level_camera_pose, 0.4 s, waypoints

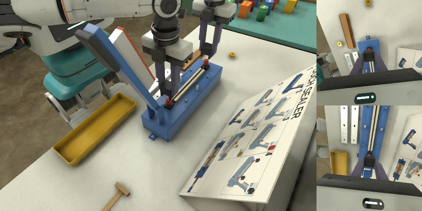R 3 427 447, 0 100 0, 79 0 -61, 37. L 156 428 644, 0 100 0, 79 0 -61, 37. Camera 1385, -5 75 66, 100 6 0
R501607362500600500579500439037 L539607411500600500579500439037

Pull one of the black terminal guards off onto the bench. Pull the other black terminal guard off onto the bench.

R495608367500600500595500469000 L543608417500600500579500439000
